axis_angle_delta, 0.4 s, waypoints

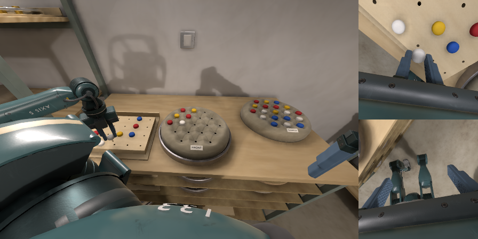R 323 -141 272, 0 0 -100, 0 -100 0, 110. L 198 486 99, 0 0 -100, 92 -39 -1, 26. Base. Head 36 40. Camera 97 51 473, 62 45 -64, 59 -80 0

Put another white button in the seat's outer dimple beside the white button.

right position: 0.0 0.0 0.0
left position: 5.3 -4.9 4.9; rotation: -0.30 0.35 -0.89 0.5; gripper: 0.0
base: 0.0 0.0 0.0
